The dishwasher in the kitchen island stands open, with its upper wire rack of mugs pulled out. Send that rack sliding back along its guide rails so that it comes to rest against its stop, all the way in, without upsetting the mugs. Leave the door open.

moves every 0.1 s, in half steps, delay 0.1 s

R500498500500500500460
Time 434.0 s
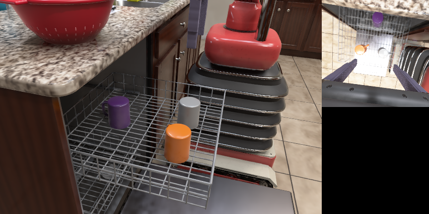C531 R529550425500600500529500596128

R509508495500500500460
R520526490500500500460
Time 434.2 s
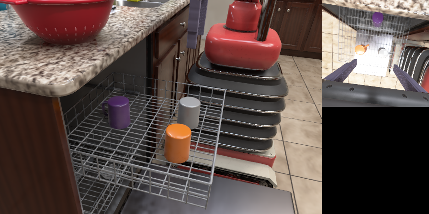C531 R529550425500600500529500596128

R536550480
R547570472501500503460
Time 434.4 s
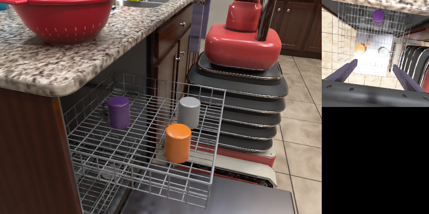C531 R532553424500600500529500596120

R556582467501500503460
R561588465499500502460
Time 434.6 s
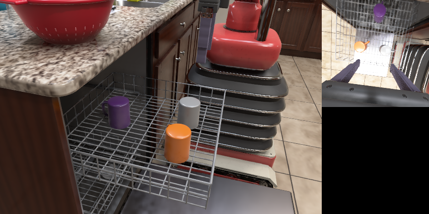C531 R539564420498600501529499596098

R563590466499500502460
R564590464499500502460
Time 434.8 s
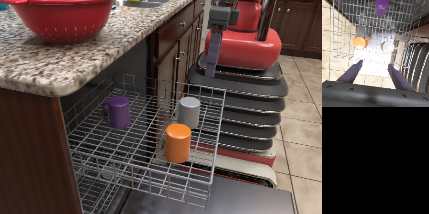C531 R543571417498600501529500596084

R562590463499500502460
R559592464499500502460
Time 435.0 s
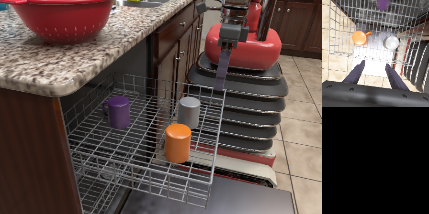C531 R550580413497600501529500596066

R554594466499498502460
R551596469499498502460
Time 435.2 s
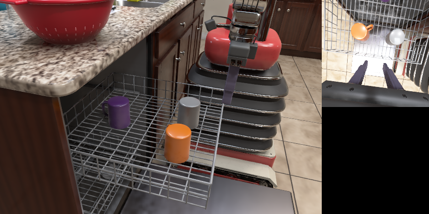C531 R556590410496600501529500596048

R539592474499500502460
R524584483499500502465
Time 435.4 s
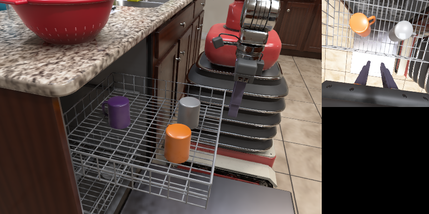C531 R561600407496600502528500596030

R509568491
R496552498
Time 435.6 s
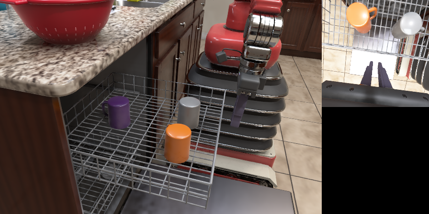C531 R563609405495600502528500596012

R493530501
hold
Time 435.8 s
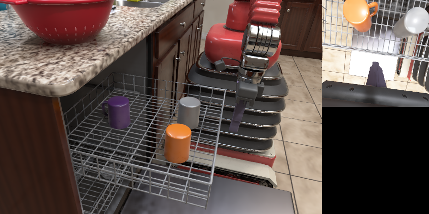C531 R562614405495600502528500596000

R500500500500500500500
hold
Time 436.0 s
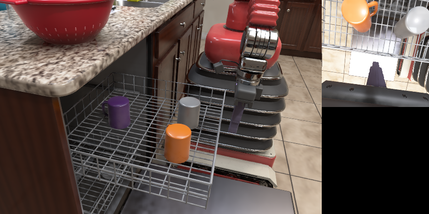C531 R562615405495600501528500596000

hold
R490496502
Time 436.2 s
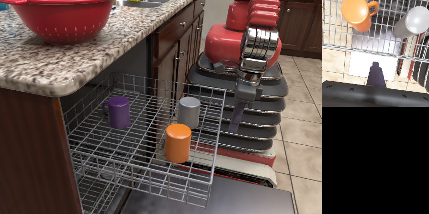C531 R562615405495600502528500596000

R476496508
R467496513
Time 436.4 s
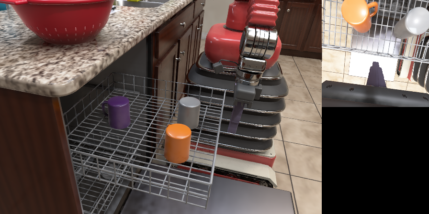C531 R561615405495600502528500596000

R464496514
R455498514
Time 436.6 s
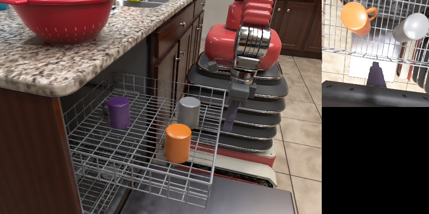C531 R557614407495600501528500596000

R443498517500500504500
R423500523503500512500
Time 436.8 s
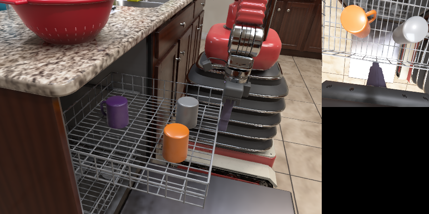C531 R553614408495600501528500596000

R406502528507500521500
R398502531510500529500
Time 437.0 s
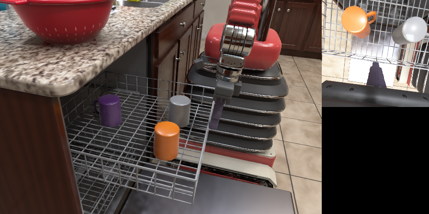C531 R545614410491600503528500596000

R400504532511500537500
R408504529512500539500
